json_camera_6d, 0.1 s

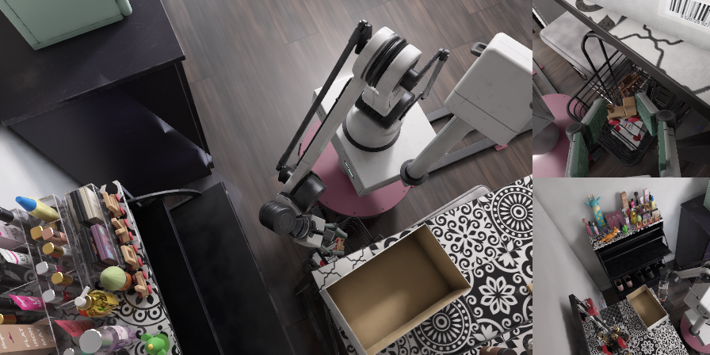R 212 190 1385, 74 35 58, -22 93 -29, 38. Camera 2118, 0 -29 -96
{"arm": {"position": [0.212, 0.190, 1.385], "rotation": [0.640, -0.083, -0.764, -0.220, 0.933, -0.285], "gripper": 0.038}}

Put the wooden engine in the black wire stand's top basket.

{"arm": {"position": [0.236, 0.203, 1.409], "rotation": [0.656, -0.090, -0.750, -0.202, 0.936, -0.290], "gripper": 0.036}}
